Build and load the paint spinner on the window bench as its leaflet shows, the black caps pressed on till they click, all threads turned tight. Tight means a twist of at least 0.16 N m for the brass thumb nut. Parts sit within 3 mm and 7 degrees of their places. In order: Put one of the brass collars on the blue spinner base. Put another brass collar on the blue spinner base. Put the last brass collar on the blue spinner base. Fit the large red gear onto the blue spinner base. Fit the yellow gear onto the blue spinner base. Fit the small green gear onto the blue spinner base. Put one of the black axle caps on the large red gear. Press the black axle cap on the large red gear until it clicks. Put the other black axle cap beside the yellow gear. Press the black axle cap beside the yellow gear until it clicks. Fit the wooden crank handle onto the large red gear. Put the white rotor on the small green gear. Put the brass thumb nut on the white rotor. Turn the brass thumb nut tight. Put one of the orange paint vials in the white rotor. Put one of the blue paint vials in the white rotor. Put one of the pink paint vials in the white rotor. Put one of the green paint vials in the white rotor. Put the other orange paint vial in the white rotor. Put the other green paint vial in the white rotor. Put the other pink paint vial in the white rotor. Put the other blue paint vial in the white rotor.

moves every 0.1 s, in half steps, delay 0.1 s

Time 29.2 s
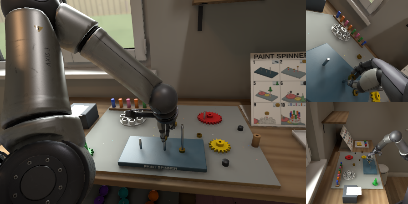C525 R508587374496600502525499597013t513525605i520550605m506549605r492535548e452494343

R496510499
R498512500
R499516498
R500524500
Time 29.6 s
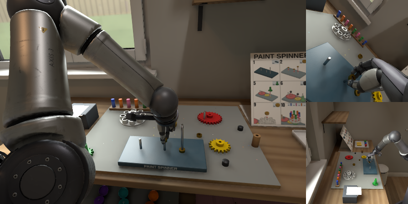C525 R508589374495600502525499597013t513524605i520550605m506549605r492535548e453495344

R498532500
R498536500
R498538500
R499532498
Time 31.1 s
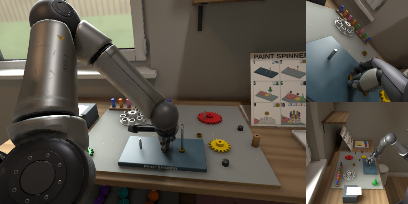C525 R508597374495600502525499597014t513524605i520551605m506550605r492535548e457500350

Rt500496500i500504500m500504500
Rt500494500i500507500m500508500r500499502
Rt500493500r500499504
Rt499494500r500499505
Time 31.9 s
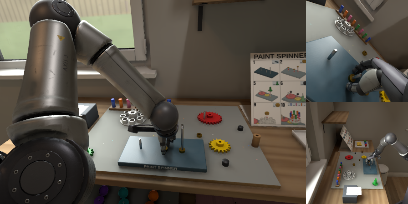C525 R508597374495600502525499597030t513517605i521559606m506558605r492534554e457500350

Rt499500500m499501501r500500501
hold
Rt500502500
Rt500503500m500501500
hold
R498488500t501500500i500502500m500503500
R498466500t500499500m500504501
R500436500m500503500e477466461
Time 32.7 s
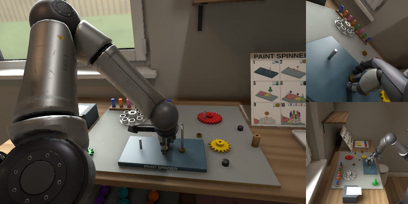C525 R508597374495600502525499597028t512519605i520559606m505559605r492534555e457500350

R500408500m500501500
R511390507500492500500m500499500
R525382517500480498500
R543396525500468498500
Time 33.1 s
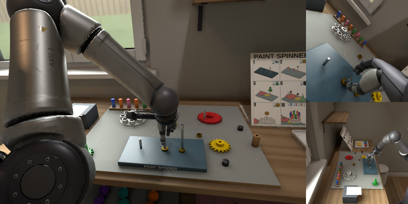C525 R508588374495600502525499597031t513518605i520561606m505562605r492534555e453494342

R558420533499458496500
R569452538499454496500
R576478544499452496500
R581502547499450496500
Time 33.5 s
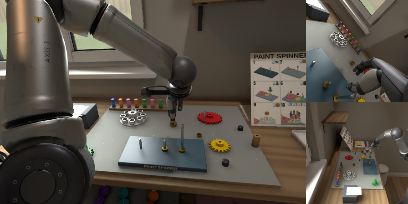C525 R515572378496600501508499600031t513518605i520561606m505561605r492534555e459490339

R584524550499450496500
R588546553501452496500
R590568554501456496500
R582582550503462497500
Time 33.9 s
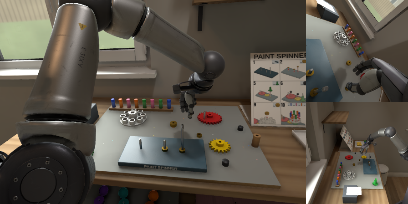C525 R530574387498600499477500597031t513518605i520561606m505561605r492534555e477495345

R568588540503470497500
R548584529503480497500
R529572518502488499500
R515552508
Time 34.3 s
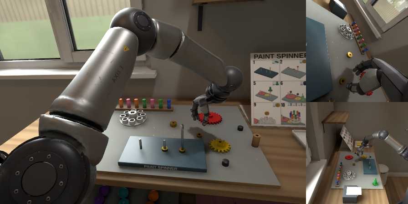C525 R541586394499600499461500592031t513518605i520561606m505561605r492534555e494508350

R505530503
hold
R498504500500500498500
hold
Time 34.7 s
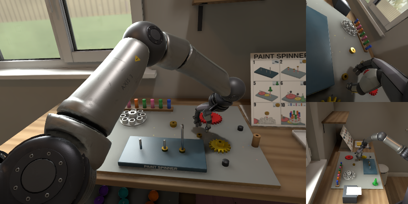C525 R544594395500600500457500590031t513518605i520561606m505561605r492534555e498513351

hold
hold
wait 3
R492512498
R486528499
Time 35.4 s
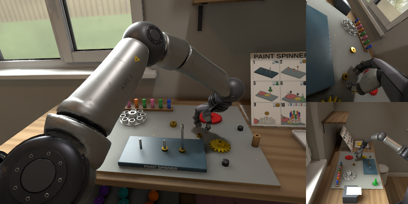C525 R544594395500600500457500590031t513518605i520561606m505561605r492534555e498513351

R484536500
R486536499t500501500i500499500m500499500
R490526499t500506499i500497499m500497499r500500499
R494518499t500501500i500499500m500499500r500500501
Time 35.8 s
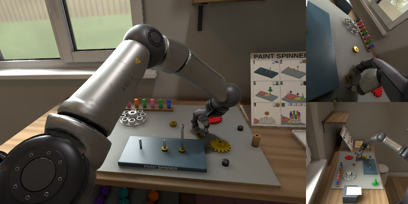C525 R542599395500600500457500590031t513518605i520561606m505561605r492534555e498514352

Rr500500501
hold
hold
Rt500504500i500495500m500495500r500500499
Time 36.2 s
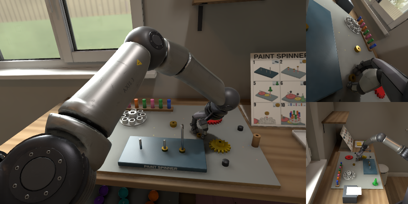C525 R541601395500600500457500590027t513520604i520559605m505560605r492534556e498515352

hold
Rt500505500i500495500m500495500
Rt500504500i500494500m500495500
Rt500504500i500494500m500495500
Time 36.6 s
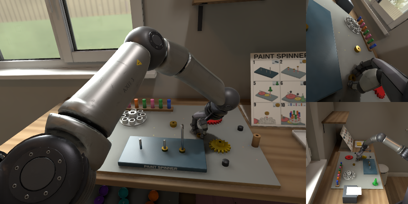C525 R541601395500600500457500590019t513523605i520555606m505555605r492534555e498515352

Rt500504500i500494500m500495500
Rt500499500i500493500m500499500
Rt500502499i500496499m500499499
Rt500507498m500497498
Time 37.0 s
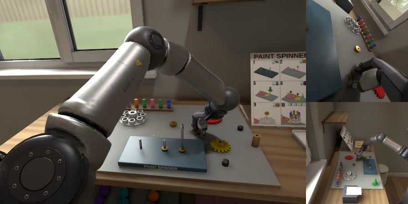C525 R541601396500600501457500590015t513523605i520550606m505552606r492534555e498515352

Rt501512497i499497498m500495498r500500498
Rt501511498m500496499
Rt501509498i499496499r500500497
hold
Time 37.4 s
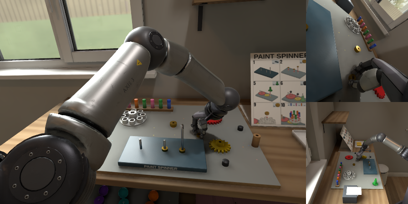C525 R541601396500600500457500590013t512526604i520551606m505551605r492534553e498515352

Ri499495498m500495498r500500498
hold
Rr500500498
hold
R496490499
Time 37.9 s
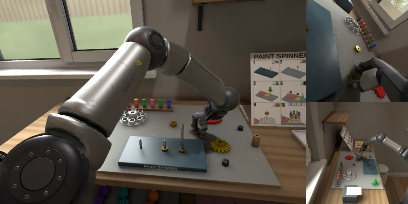C525 R541601395500600500457500590013t512526604i520551605m505551605r492534551e498515352

R493472496r500501498e494482492
R479452493e480464489
R458438485
R434432477
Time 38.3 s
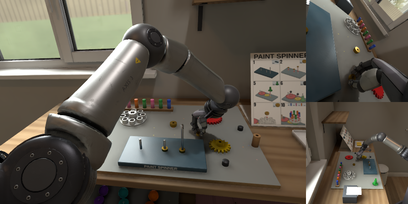C525 R541599395500600500457500590013t512526605i520550605m505551605r492534549e497513352

R411436469t502508498r500501499
R394442461
R385450459
R379458455e405436460
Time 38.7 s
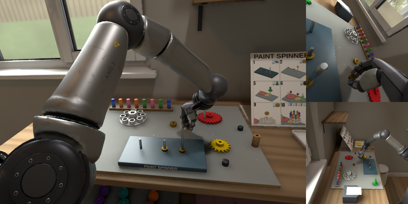C525 R529589391501600501458500591013t513526605i520550605m505551605r492535548e485502349

R377466455
R375474454
R375482454
R383490456
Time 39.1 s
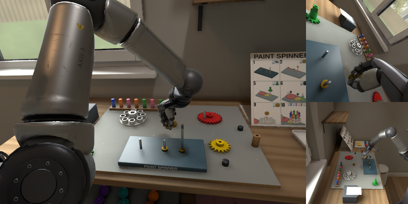C525 R512583386501600501458500591013t514526605i520550605m505551605r492536548e470492342

R394498461
R415510468
R440520477
R464522487
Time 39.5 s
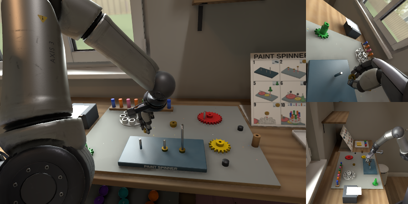C525 R492582379501600501458500591013t514526605i520550605m505551605r492536548e456488336

R481516493
Rt500508498i499496499
hold
hold
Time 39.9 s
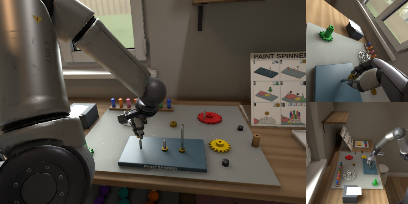C525 R488585377500600500457500591013t513526605i520551605m505551605r492536548e454488336

hold
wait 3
R499504498500500498500
R500508498501500494500
R499510498
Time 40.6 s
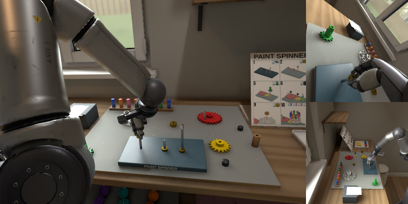C525 R488585377500600500457500590013t513526605i520551605m505551605r492536548e454488336

R499510498
R499510498
R499512498
R498514500
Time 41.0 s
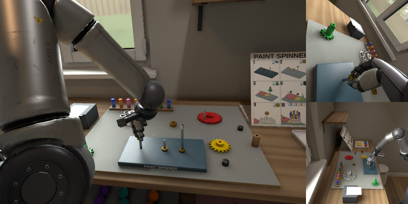C525 R488587377503600501457500590013t513526605i520551605m505551605r492536548e454489337

R498516500
R498524500
R498530500
R498536500
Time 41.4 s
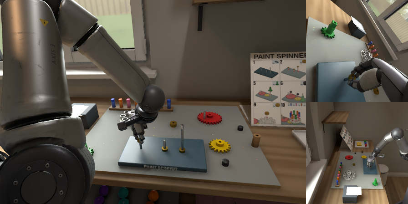C525 R488590377503600501457501590013t513526605i520551605m505551605r492536548e455490339

R498538500
R499530498
R499522498
hold
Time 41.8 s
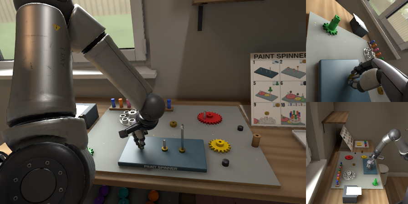C525 R488596377503600501457501590013t513526605i520551605m505551605r492536548e458493343

hold
Rt499508498
hold
hold
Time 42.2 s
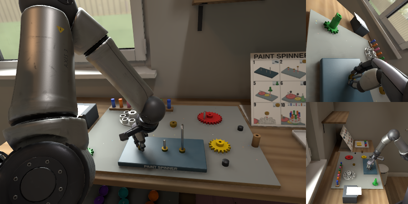C525 R488597377503600501457500591013t513526605i520551605m505551605r492536548e459494344

Rt500504499i500498500m500498499
Rt501500500i500501500m500499500
Rt501498500i500502500m500501500
R498500500t501497500i500503500m500503500
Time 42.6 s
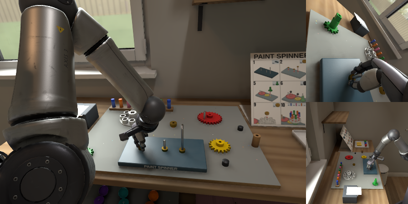C525 R488597377503600501457500591014t512525605i520551606m505551605r492536548e459494344

Rt500497500i500504500m500504500
Rt500494500i500508500m500508500r500499502
Rt500494500i500509500m500506500r500499504
Ri500508500r500498505
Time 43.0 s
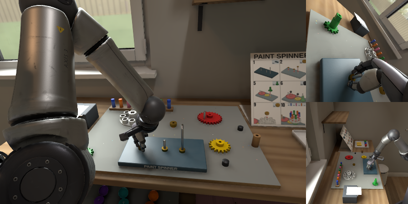C525 R488597377503600501457501590021t513522605i520554605m505556606r492535548e459494344

Ri500506500m500501500r500499505
Rt500501500r500500504
Rt500502500
hold
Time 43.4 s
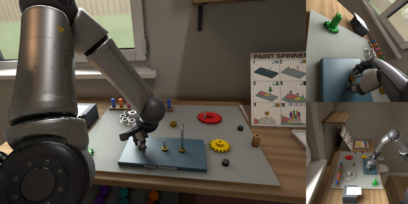C525 R488597377503600501457500590031t513517605i520561605m505559605r492534553e459494344

Rt500505499i499500500m500498499
Rt501509499i500497500m500496499r500500498
Rt501509498i500496500
Rt500498500m500502500r500500501
hold
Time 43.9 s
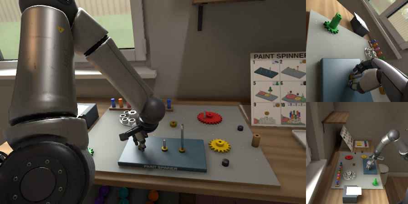C525 R488597377503600501457500590022t513525604i520561605m505556605r492534554e459494344

Rt499494501
Rt500495500i500500501m500503500
R499484498t500494500i500504500m500505500
R500460498i500505500
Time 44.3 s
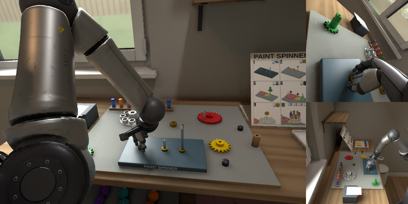C525 R488597377503600501457500590028t513519604i520559605m505560605r492534555e459494344

R511438507500504500500
R528426519500510500500
R558434539500518500500
R587452557500526500500
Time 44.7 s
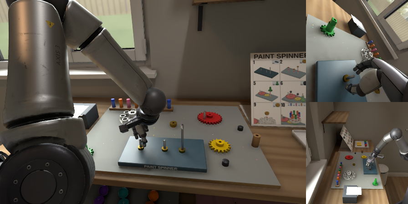C525 R490590378503600501459500591037t513515604i520564605m505564605r492534556e456490339

R608472571500532502500
R619484577500534502500
R622492580500534502500
R624496581500532500500
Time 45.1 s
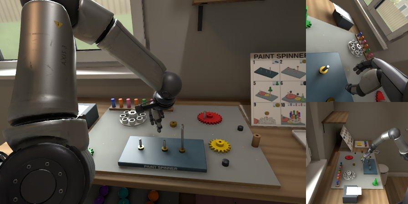C525 R505584388501600500473500596037t513515604i520564605m505564605r492534556e463492342

R624500581500530500500
R624502581502526500500
R624506581502524499500
R624508581502522499500
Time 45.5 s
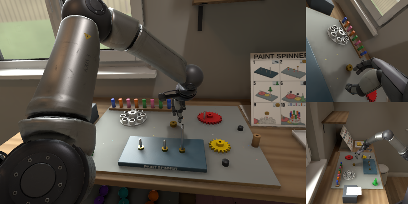C525 R524584401500600499489501599037t513515604i520564605m505564605r492534556e474500351

R625510579502522499500
R623514578502520500500
R613518574502516500500
R603522567502512500500
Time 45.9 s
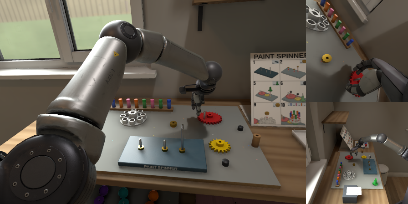C525 R544585413500600499501501600037t513515604i520564605m505564605r492534556e487514357

R581526553502510499500
R561528538
R537522524502504499500
hold
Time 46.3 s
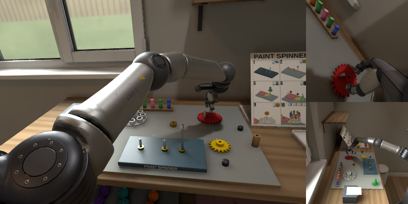C525 R559590423500600499507501600037t513515604i520564605m505564605r492534556e501530357

hold
hold
hold
hold
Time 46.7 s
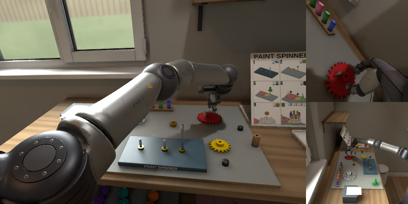C525 R562591425500600500508500600037t513515604i520564605m505564605r492534556e505535356

hold
hold
R499498498
R499498496
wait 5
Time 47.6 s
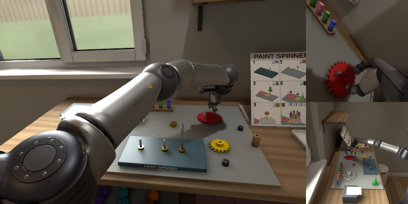C525 R562592424500600500508500600037t513515604i520564605m505564605r492534556e505535356

hold
R491512502
R484526506
R483536508
R486534507
R491526504t500505500i500497500m500498500r500500499
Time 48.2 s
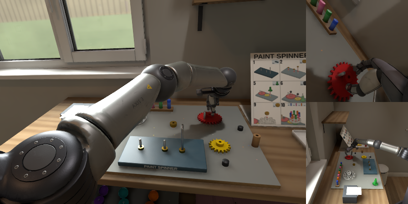C525 R560595425500600500508500600037t513515604i520564605m505564605r492534556e504536357

R494518500t500501500i500498500r500499500
Rt500505500i500497500
Rt500499500i500500499
Ri500501500
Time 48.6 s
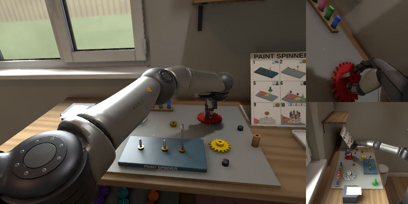C525 R559599426500600500508500600033t513517604i520562605m505562605r492534555e504538357

Rt500503500i500496500m500497500
Ri500496500m500496500
Ri500495500m500496500
Rt500504500i500495500m500496500
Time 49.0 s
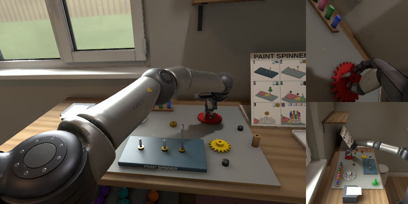C525 R559599426500600500508500600028t513519604i520559605m505560605r492533556e504538357

Rm500496500
Rt500503500i500495500m500496500
Rt500499500i500501500m500496500
Rt500501500i500499500m500501500
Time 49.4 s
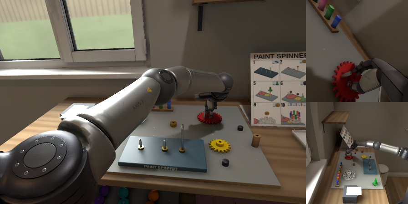C525 R559599426500600500508500600021t513522604i520555606m505555605r492533556e504538357

Rt500507498i499497499m500499499r500501499
Rt501513497i499494498m500497498r500500497
Rt501510498i499495499
Rt501509498m500496499r500500498
Ri499494499r500500498
Rt501509498r500500498
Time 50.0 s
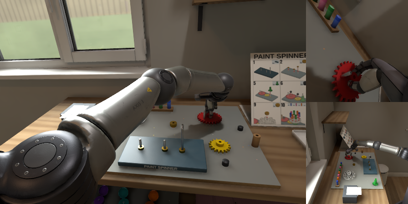C525 R559599426500600500508500600019t513523604i520555606m505555605r492534552e504538357

Rr500500498
Rt501510497m500496498r500500498
Rr500500498
Rt501511497r500500498
Rr500501498e510492492
Ri499493498m500495499e516486487
hold
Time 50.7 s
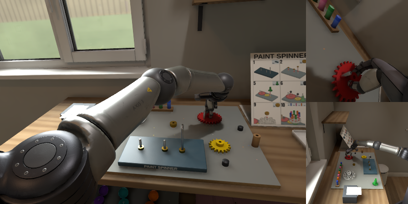C525 R559599426500600500508500600019t513523604i520555606m505555604r492534549e504538357

R499496498t501512497r500501499e518486486
R493480496e509472490
R484460490500502500500e494446492
R463444476500504500500t502513497r500501499e468410496
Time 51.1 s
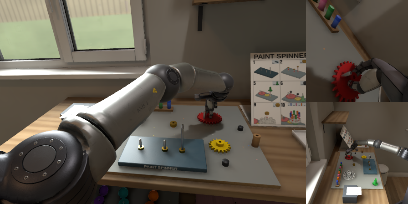C525 R559598426500600500508500600019t513523604i520555605m506554605r492535547e506535355

R440436460500508500500e445380490
R417438444500510500500e427362480
R402444430500514500500e418362467
R392452421498518500500e412370455
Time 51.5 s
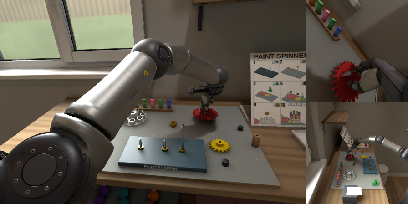C525 R552590422500600501511499599019t513524604i520555605m506555605r492536546e499518354

R387460416498522500500
R386466413498526500500
R384470413498528500500
R383476415498532500500e408422431
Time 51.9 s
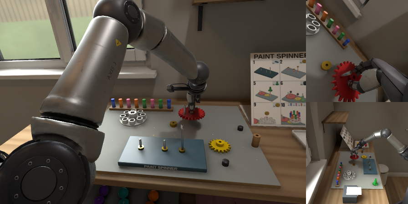C525 R535583410500600501522499598019t513524604i520555605m506555605r492536546e485498346

R381480414500534502500
R381484414500536502500e419440420
R381486414498538501500e413452420
R381492414498540500500
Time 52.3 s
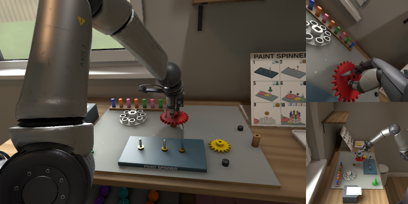C525 R519580399500600501537499593019t513524604i520555605m506555605r492536546e471486334

R385496417498542500500
R393504424498542500500
R406510431498538500500
R430518443498530500500
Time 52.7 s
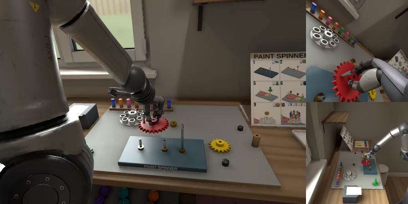C525 R498578385500600501559499581019t513524604i520555605m506555605r492536546e458481322

R451524459500522500500
R471522476
hold
hold
